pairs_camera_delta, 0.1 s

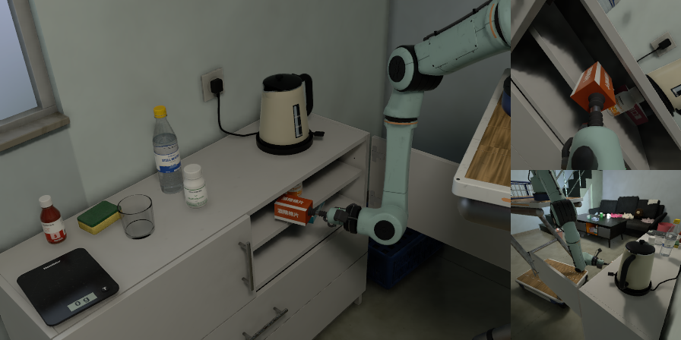R 136 105 1427, -91 -13 40, 8 -99 -14, 0. Camera 1430, -6 -85 -52

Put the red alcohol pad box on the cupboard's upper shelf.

position x=-35 y=-5 z=+16 rotation rx=-0.1 ry=+0.1 rz=-0.1
